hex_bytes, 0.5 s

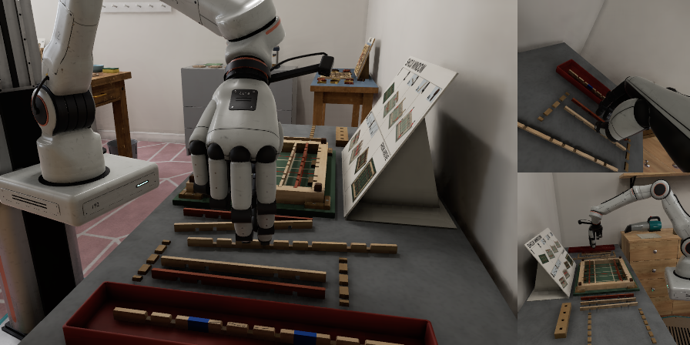R -2 248 480, 0 100 -4, -10 -4 -99, 11, tips 21 50 177, 33 83 178, 9 83 178, -15 57 92, -31 57 82. Camera 314, 0 34 94, 100 0 0

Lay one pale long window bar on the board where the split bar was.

7B94D499182580B7A5EA58008008008008008008008008008008008008027F3808
